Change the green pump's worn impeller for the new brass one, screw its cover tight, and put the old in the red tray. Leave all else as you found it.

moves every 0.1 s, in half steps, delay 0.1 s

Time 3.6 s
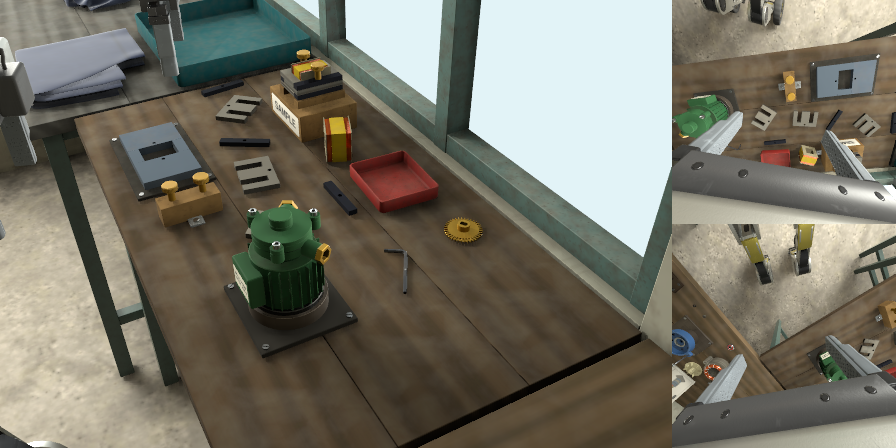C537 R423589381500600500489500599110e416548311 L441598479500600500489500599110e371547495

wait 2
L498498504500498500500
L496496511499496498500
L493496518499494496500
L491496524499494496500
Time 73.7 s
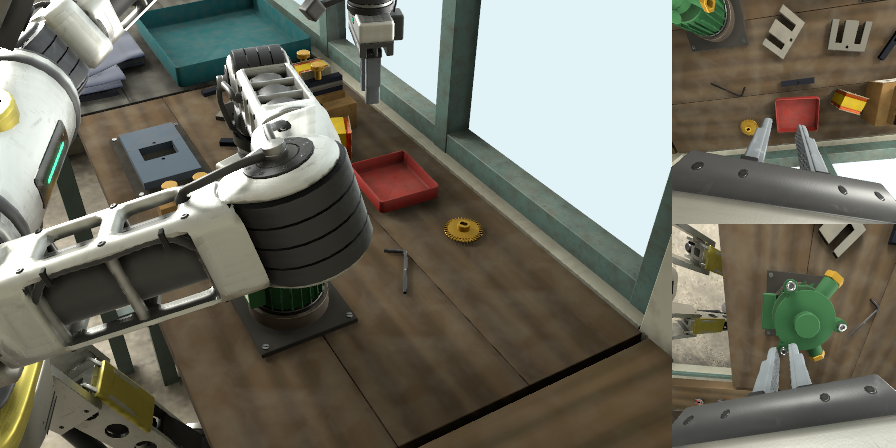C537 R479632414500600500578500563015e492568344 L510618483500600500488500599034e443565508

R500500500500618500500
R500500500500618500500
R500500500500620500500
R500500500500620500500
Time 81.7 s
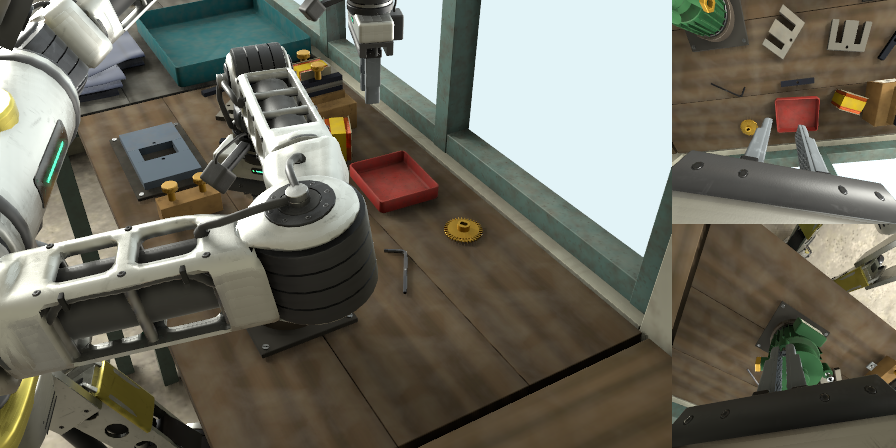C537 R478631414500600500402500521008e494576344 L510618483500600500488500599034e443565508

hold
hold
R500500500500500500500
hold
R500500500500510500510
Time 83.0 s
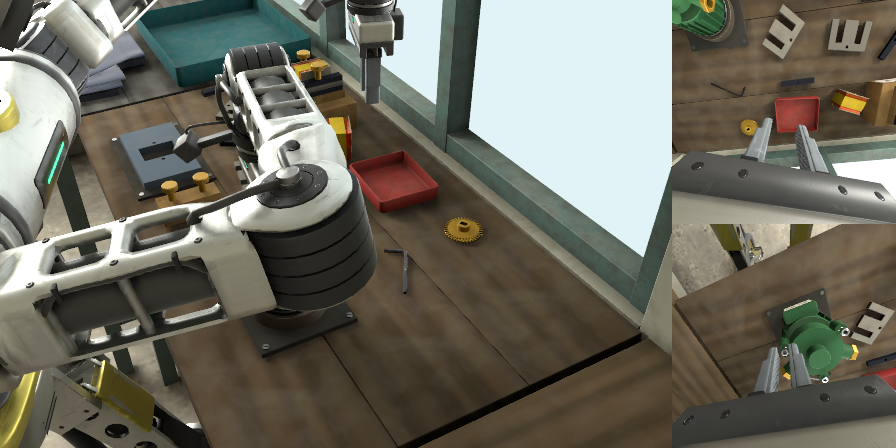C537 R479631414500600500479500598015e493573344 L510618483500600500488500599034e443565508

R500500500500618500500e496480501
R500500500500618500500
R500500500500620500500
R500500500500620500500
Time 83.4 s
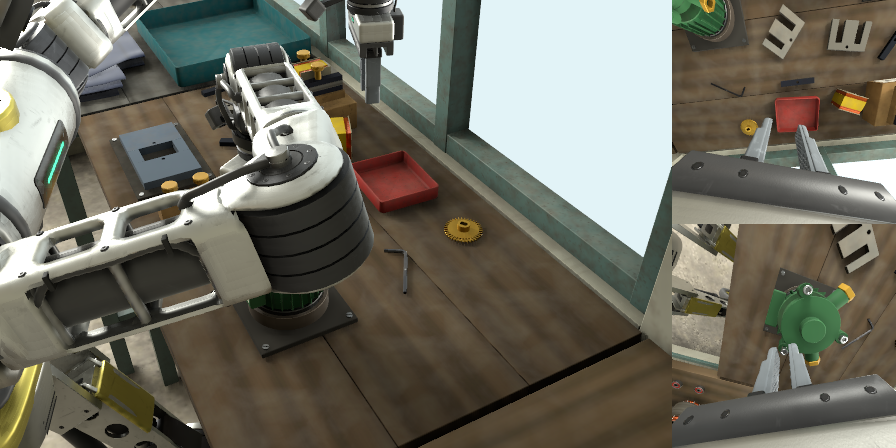C537 R479631414500600499562500578015e492569344 L510618483500600500488500599034e443565508

R500500500502618499500e493476500
R500500500500618500500
R498500501500618500500
R500500500500618500500
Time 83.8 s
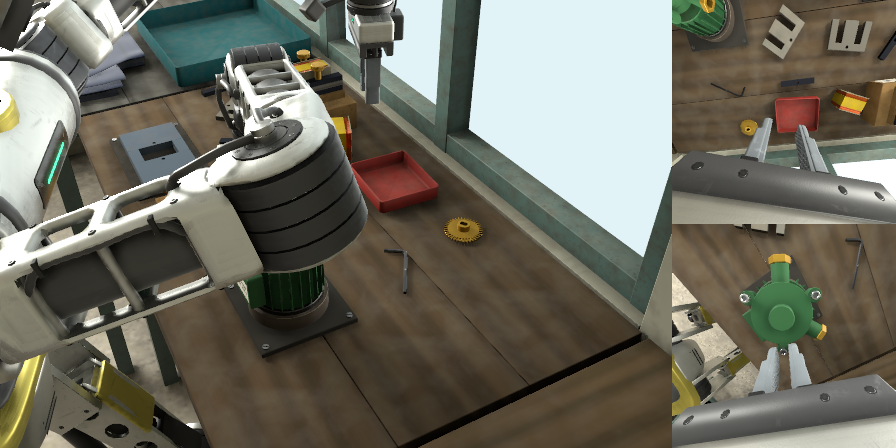C537 R479631414500600500600500501015e491565344 L510618483500600500488500599034e443565508

R500500500500618500500e490472503
R500500500500620500500
R500500500500620500500
R500500500500618500500
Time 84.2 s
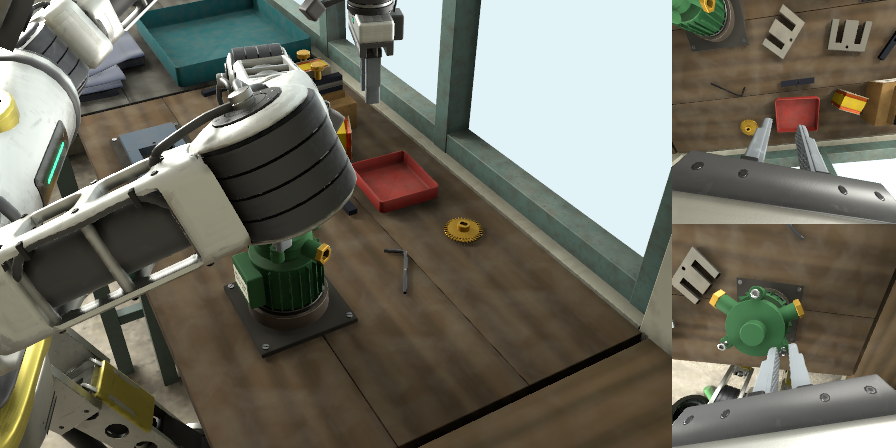C537 R479631414500600500564500423015e489559345 L510618483500600500488500599034e443565508

R500500500500618500500
R500500500500602500485
R500500500500520500500
R499500498499432498500
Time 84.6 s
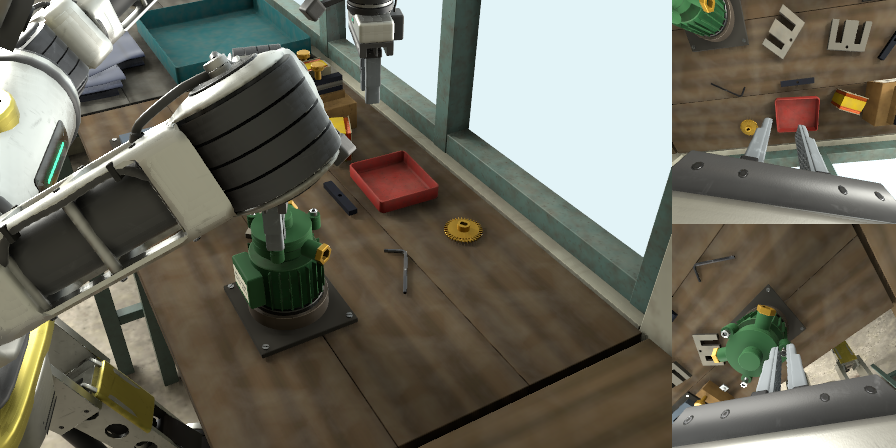C537 R479631414500600500494500400009e486554346 L510618483500600500488500599034e443565508

R499500498500390500500e511522494
R499500498500382500500
R500500497500380500500
R500500497500380500500
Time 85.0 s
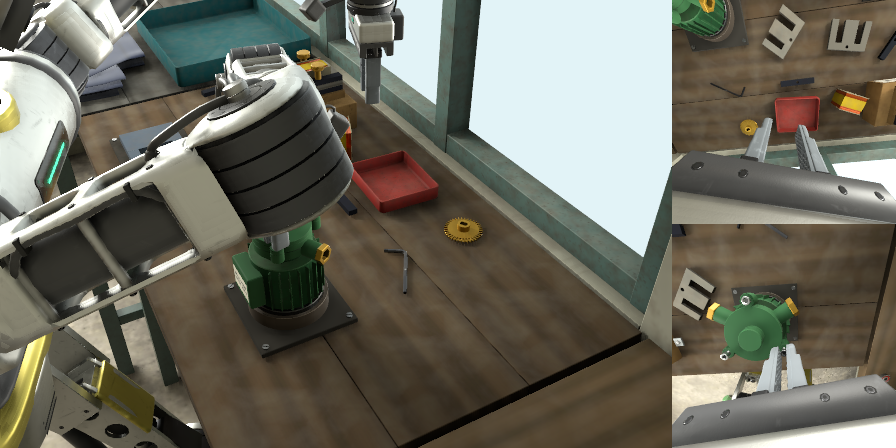C537 R479631414500600500567500426009e488558345 L510618483500600500488500599034e443565508

R500500497500382500500
R500500497500382500500
R500500497499382498500
R500500497499382498500e506518501
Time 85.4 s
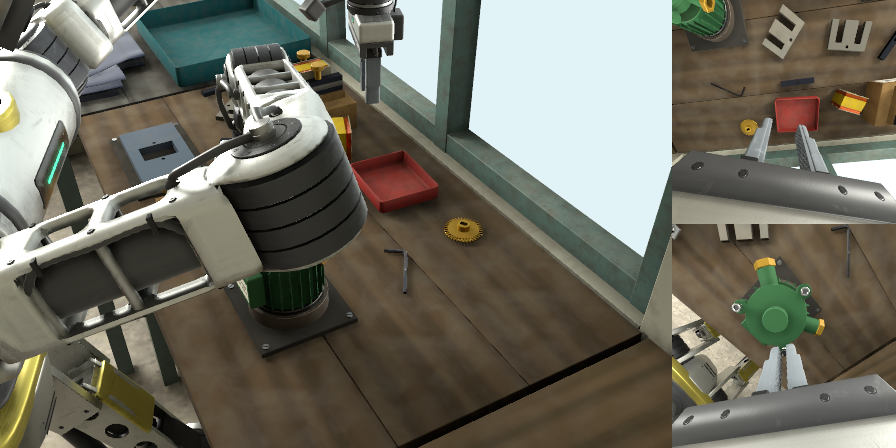C537 R479631414500600501600500505009e491564344 L510618483500600500488500599034e443565508

R500500497498380501500
R502500499498380501500
R502500499500382500500
R502500499500382500500
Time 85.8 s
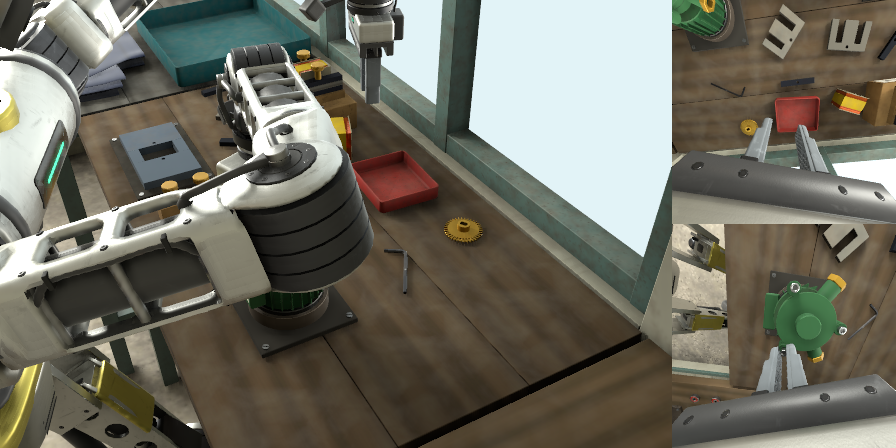C537 R479631414500600500559500581009e492569344 L510618483500600500488500599034e443565508

R502500499500382500500e503512498
R502502499500382500500
R502500499502382499500
R502500499500380500500
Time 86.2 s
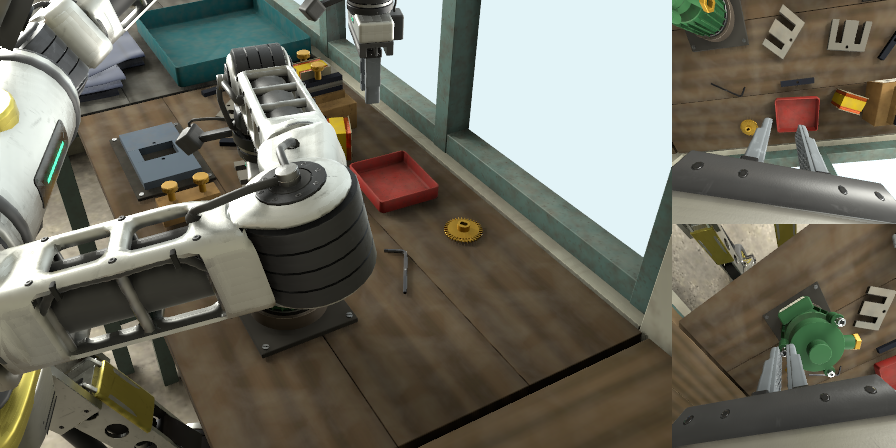C537 R479631414500600500475500597009e493572344 L510618483500600500488500599034e443565508

R502500499499380498500
R502500499499382498500
R500502500500382500500
R500502500500390500500e502508499
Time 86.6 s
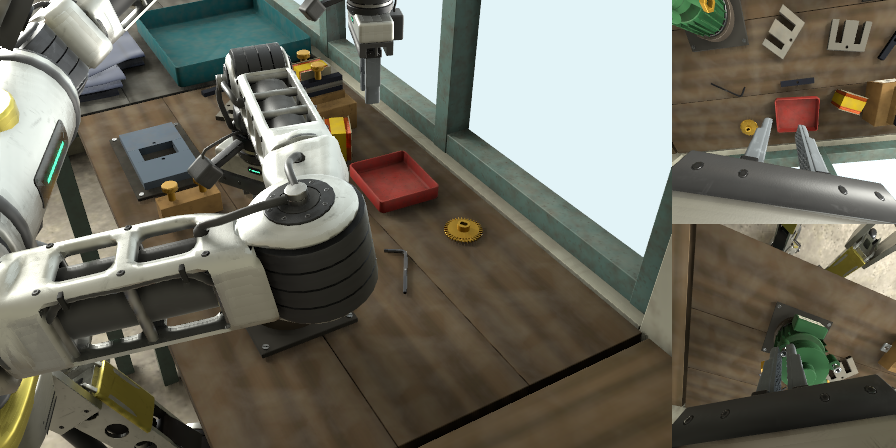C537 R479631414500600500409500541009e494576344 L510618483500600500488500599034e443565508

R500500500500430500500
R500500500500474500500
hold
hold
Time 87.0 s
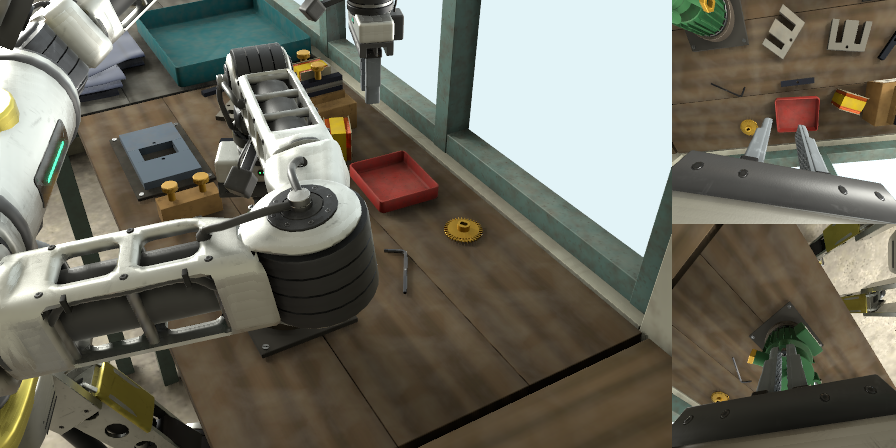C537 R479631414500600500400500500009e494577344 L510618483500600500488500599034e443565508

hold
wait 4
R500500500500500500510
R500500500500500500506
hold
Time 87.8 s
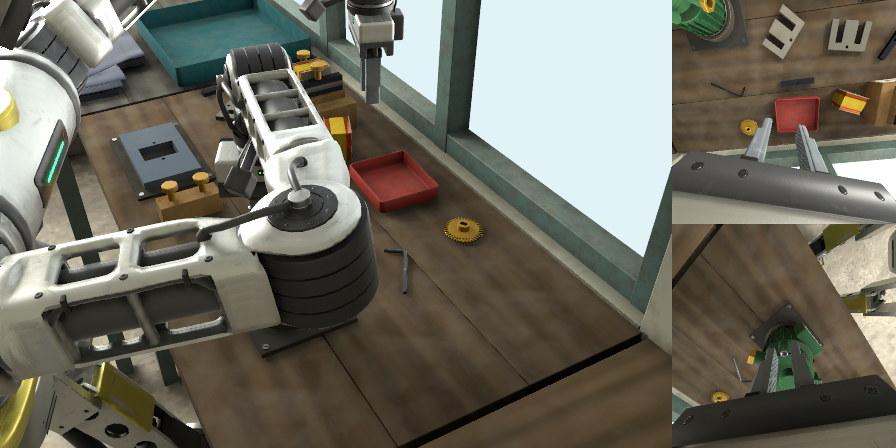C537 R479631414500600500400500500019e494577344 L510618483500600500488500599034e443565508

hold
R500496500
R500488500
R501482502500518500505
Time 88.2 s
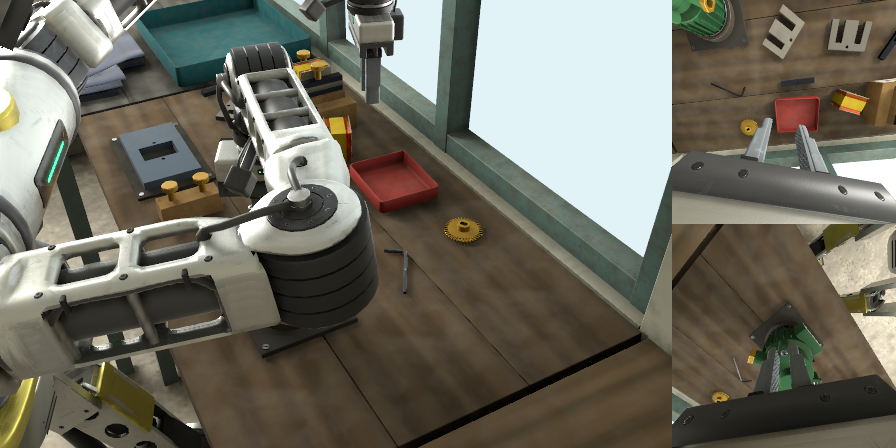C537 R479631414500600500400500500015e494577344 L510618483500600500488500599034e443565508

R502482506500548500500
R503488508500576500500
R506496511500596500500
R508500511500608500500
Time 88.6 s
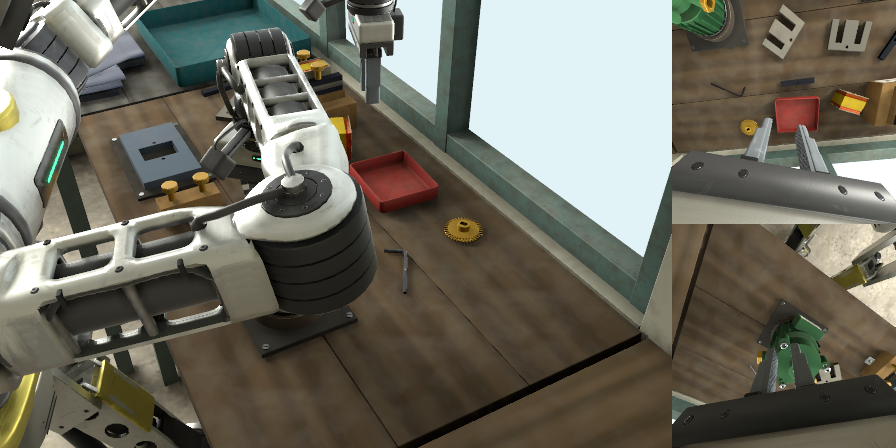C537 R479628415500600500409500541020e493575344 L510618483500600500488500599034e443564508

R508500511500612500500e494480509
R506500511500614500500
R506500511500614500500
R507500510500612500500
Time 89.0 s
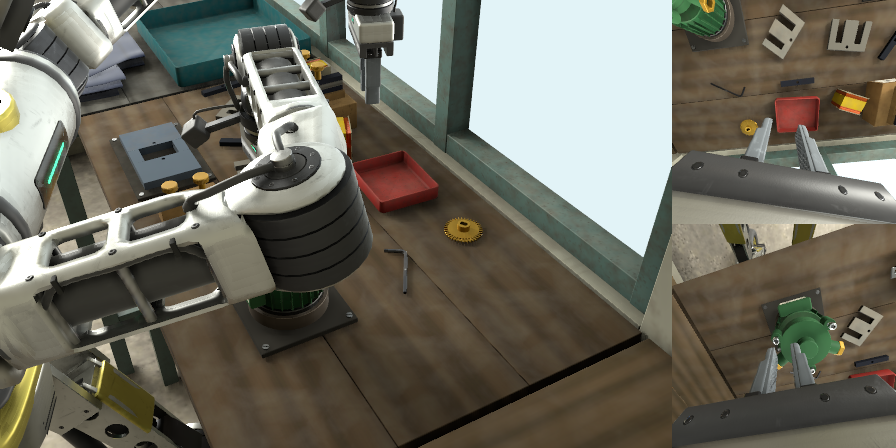C537 R481628418500600500470500595020e492571346 L510618483500600500488500599034e443565508

R507500510500612500500
R507500512500612500500
R507500512500614500500e493478510
R508500511500614500500
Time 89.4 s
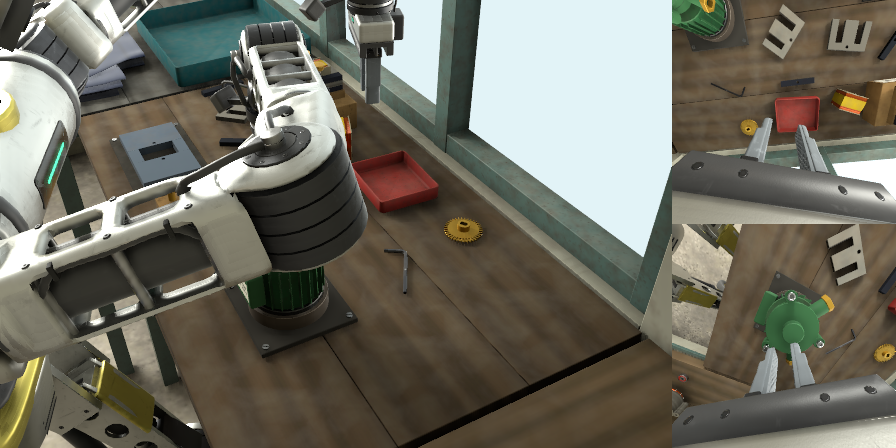C537 R482628420500600500551500586020e491568349 L510618483500600500488500599034e443565508

R507500510500612500500
R506500511500612500500
R507498510500612500500
R508500511500612500500
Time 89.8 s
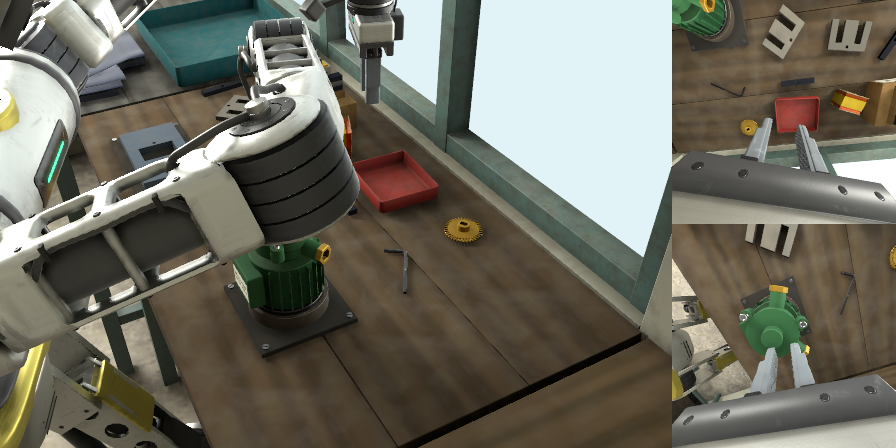C537 R484628423500600500598500519020e490564351 L510618483500600500488500599034e443564508

R507500512500614500500e488476514
R506500511500614500500
R507500510499612498500
R507500510499612498500
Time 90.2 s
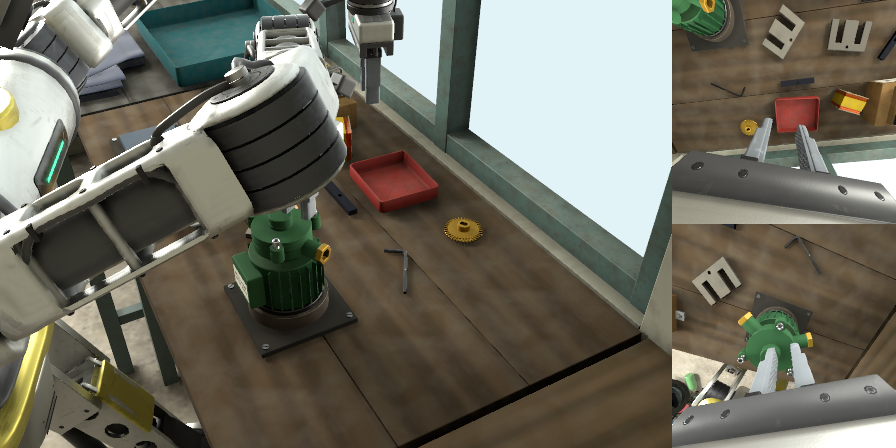C537 R485628425500600500580500439020e487560354 L510618483500600500488500599034e443564508

R507498512500612500500
R507500512500612500500
R508500511500614500500
R507500510500614500500e479474518
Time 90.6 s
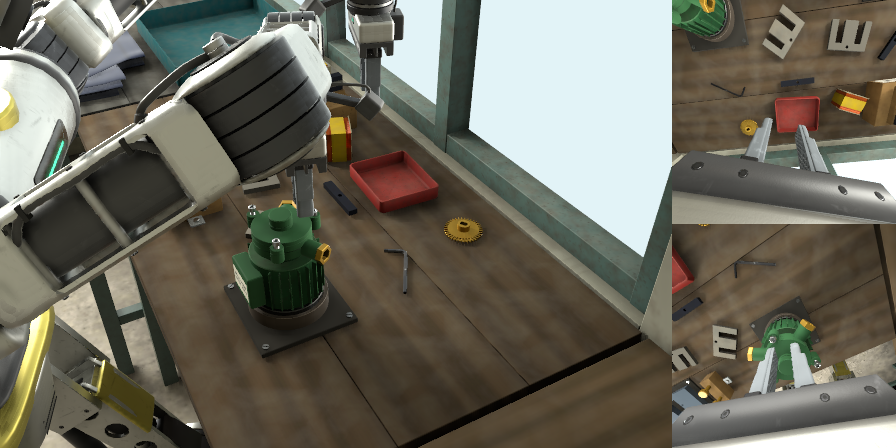C537 R487628427500600500508500400020e485556357 L510618483500600500488500599034e443564508

R506500511500612500500
R507500512500612500500
R508500511500612500500
R506502508500604500500
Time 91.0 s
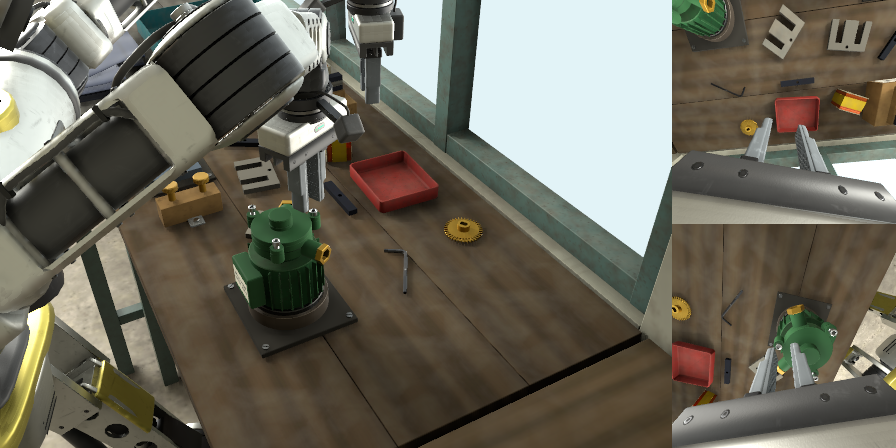C537 R489628430500600500431500428020e480551361 L510618483500600500488500599034e443565508

R504504509500586500500
R504508505500558500500
R501510502500528500500
R500508500
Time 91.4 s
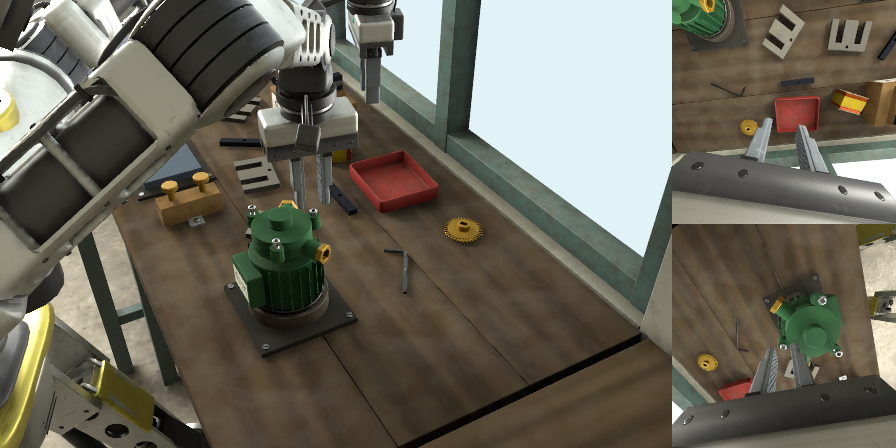C537 R490629431500600500403500475020e477548365 L510618483500600500488500599034e443565508

hold
hold
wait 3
R500502500500500500495
R500506500
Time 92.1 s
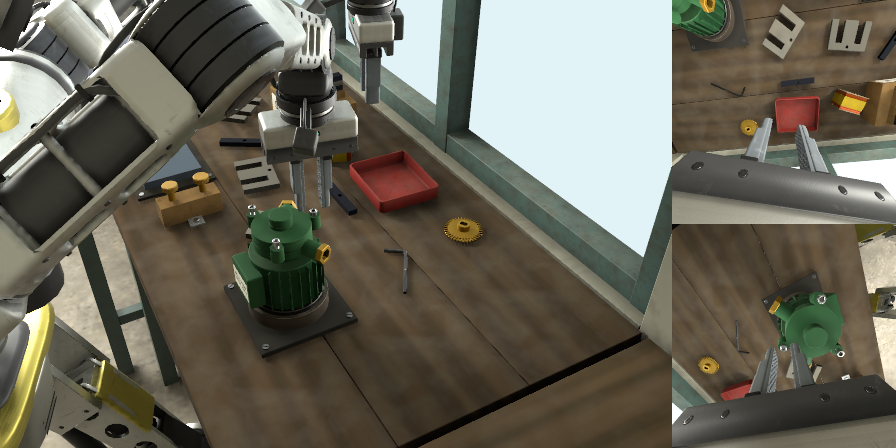C537 R489630431500600500403500476020e477548365 L510618483500600500488500599034e443565508

R502510499
R502512499
R500510500
R500508500
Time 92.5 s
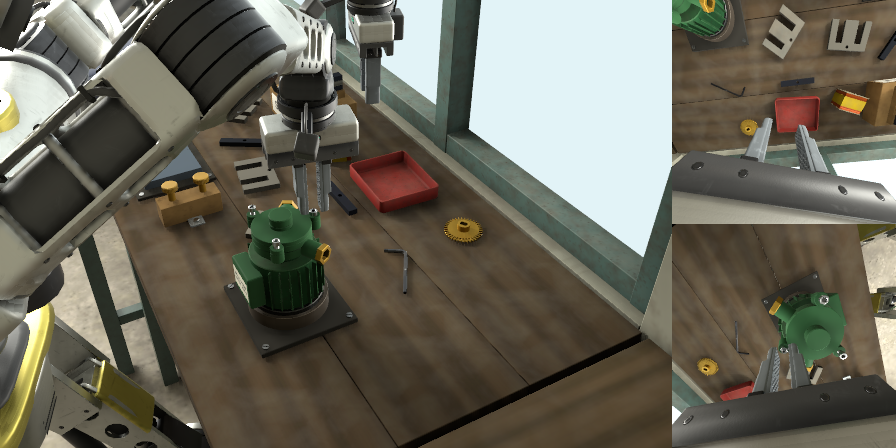C537 R490631431500600500403500476015e477549366 L510618483500600500488500599034e443565508

hold
R500502500500500500485
R500500500
hold
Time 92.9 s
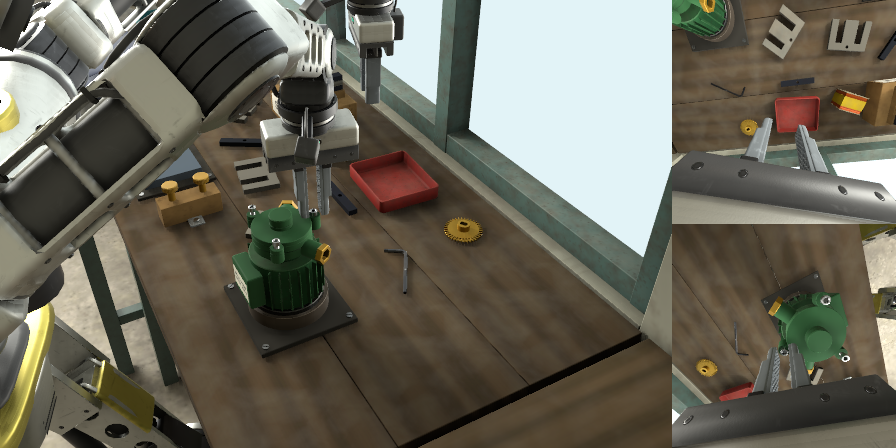C537 R490632431500600500403500476010e477549366 L510618483500600500488500599034e443565508

hold
R500500500500492500500
R500500500500454500500
R500500500500412500500
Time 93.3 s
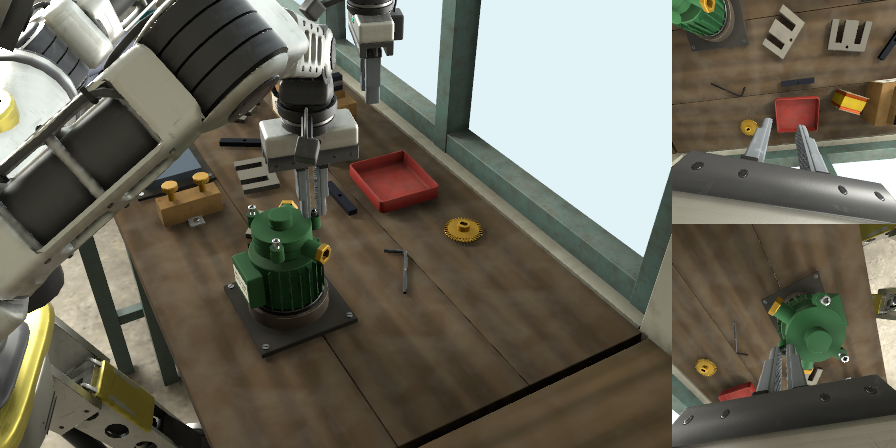C537 R490632431500600500403500474009e477549366 L510618483500600500488500599034e443565508

R501500502500392500500
R503500500500388500500
R503500500502388499500
R503500500502388499500
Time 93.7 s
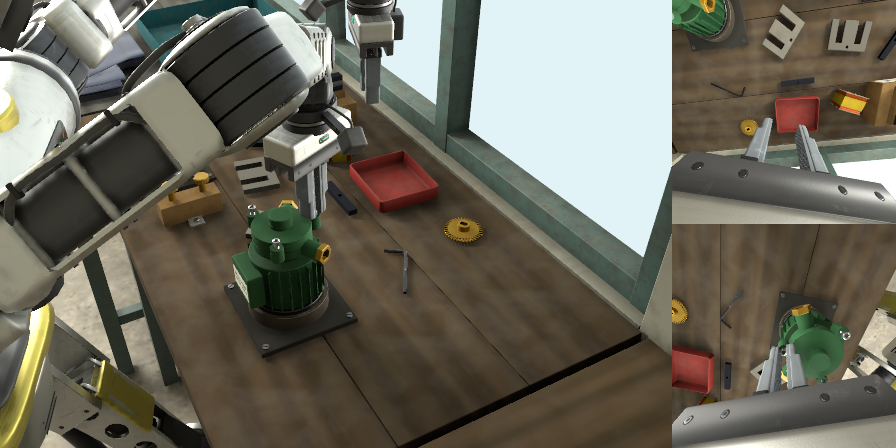C537 R489632431500600499446499416009e481554364 L510618483500600500488500599034e443565508

R503500500500388500500
R501500502500388500500
R502500503502388499500
R502500503503388500500
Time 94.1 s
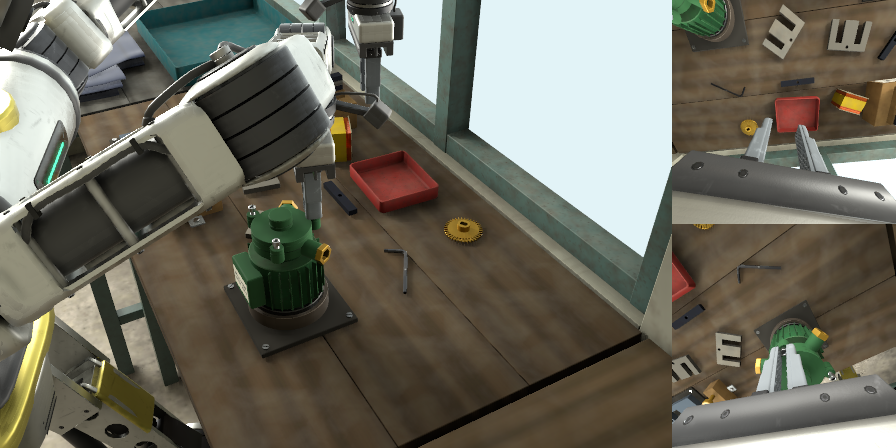C537 R489632431500600499526499404009e485560362 L510618483500600500488500599034e443565508

R502500503501388502500
R502500503500390500500
R502500503502390499500
R502500503503388500500e506514495
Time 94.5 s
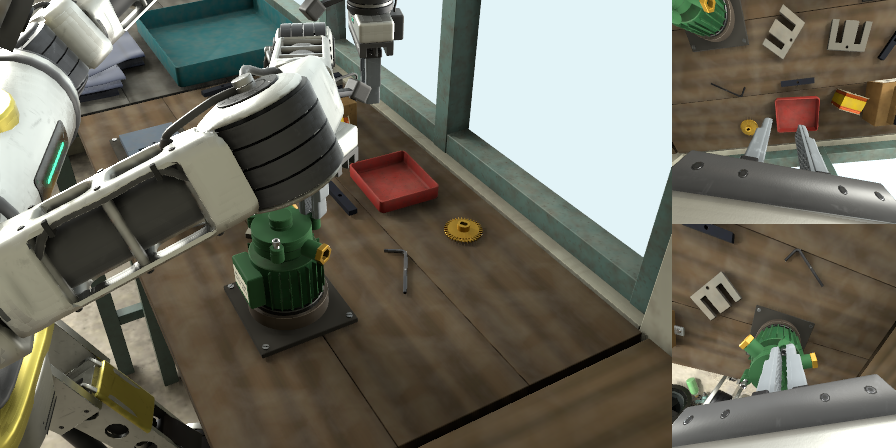C537 R489632431500600499589500455009e487565361 L510618483500600500488500599034e443565508

R501500504503388500500
R501500504503388500500
R501500504500388500500
R500500503500388500500
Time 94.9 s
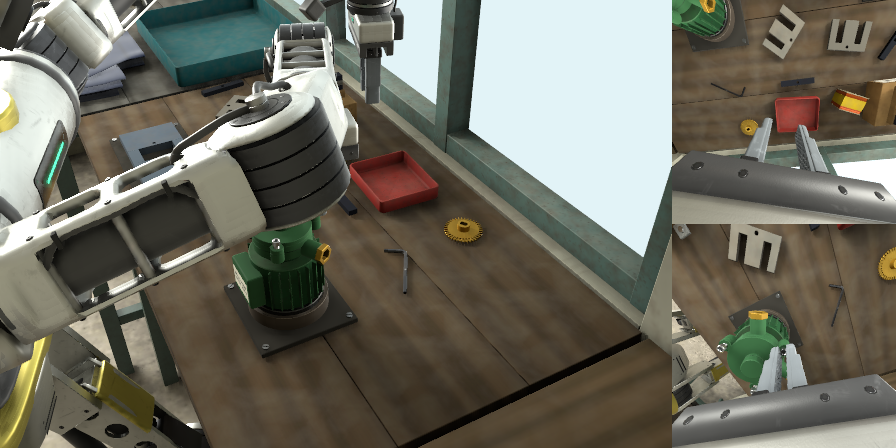C537 R490632431500600500593500536009e489568360 L510618483500600500488500599034e443565508

R500500503501388502500
R500500503501388502500
R500498503501388502500
R500498503501388502500
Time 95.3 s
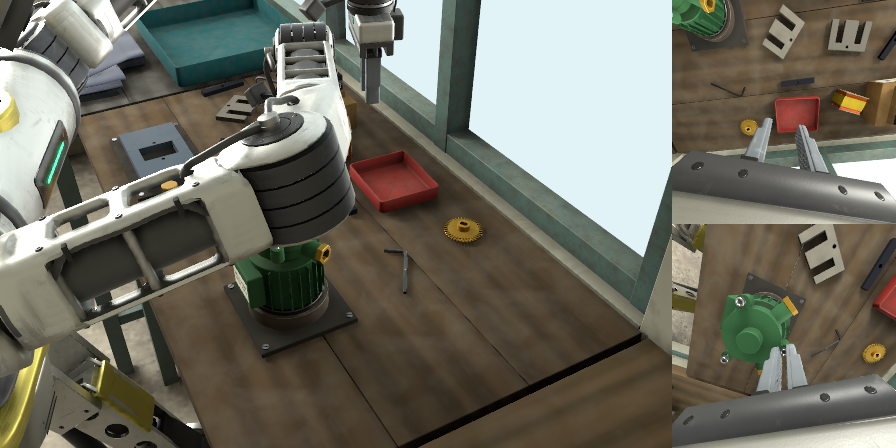C537 R490632431500600499536501593009e490572359 L510618483500600500488500599034e443565508

R500498503503388500500
R500498503502388499500
R500498503500388500500e500504500
R498498501500386500500
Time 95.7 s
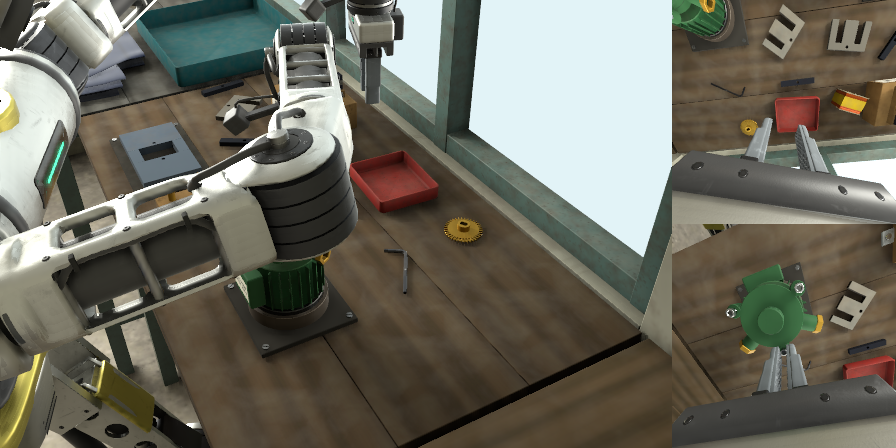C537 R490632431500600500455500589009e490575359 L510618483500600500488500599034e443565508

R500498500500386500500
R500498500500396500500
R500498500500436500500
R500498500500476500500
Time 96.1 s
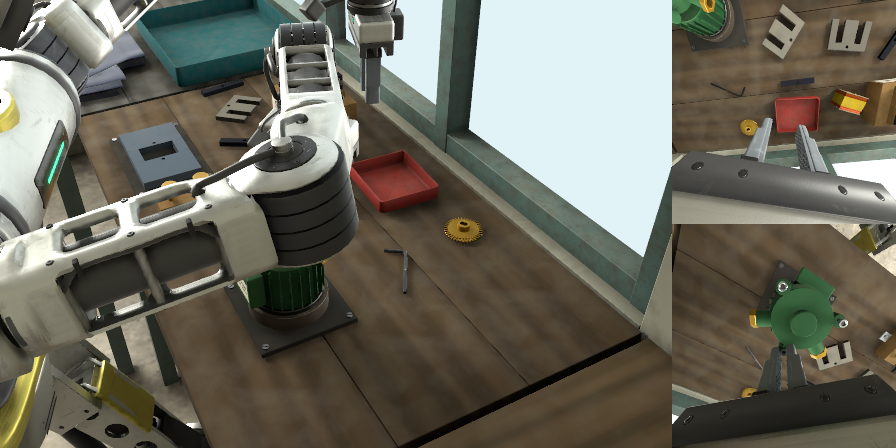C537 R490632431500600500404500528009e490577359 L510618483500600500488500599034e443565508

R500500500
hold
R500500500500508500510
R500500500500550500507
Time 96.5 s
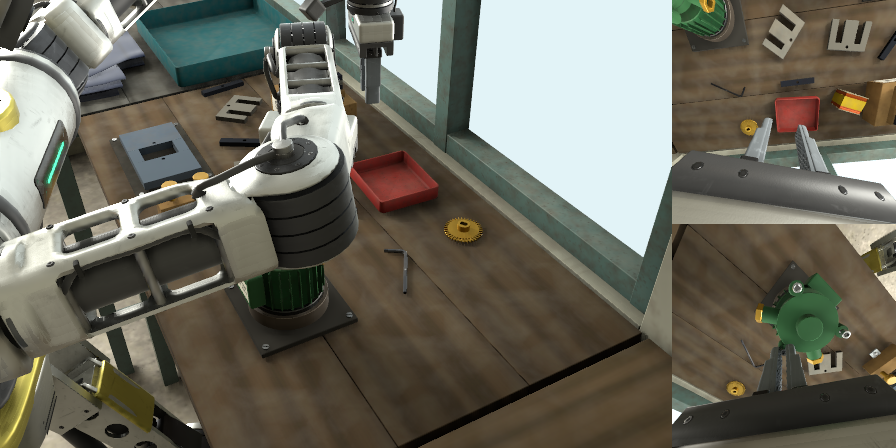C537 R490632431500600500402500517008e491577359 L510618483500600500488500599034e443565508

R500500500500594500500
R500500500500614500500
R500500500500618500500
R500502500500620500500e497484502
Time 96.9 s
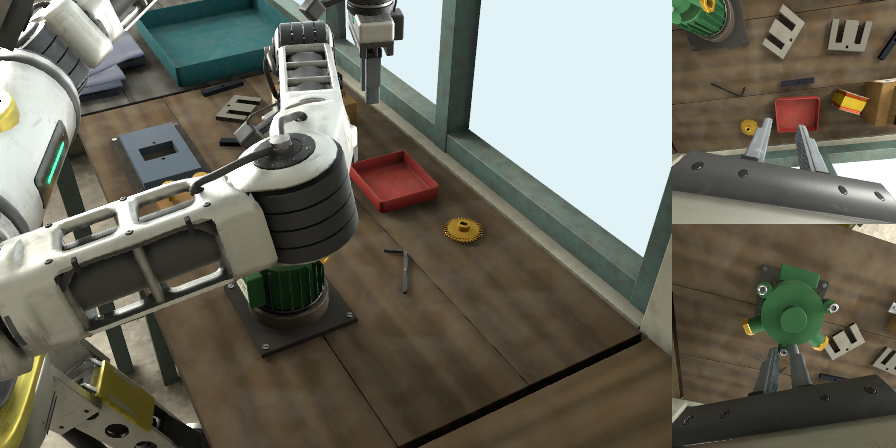C537 R490632431500600500427500568015e490576359 L510618483500600500488500599034e443565508

R500500500500620500500
R500500500500620500500
R500500500500618500500
R500500500500618500500
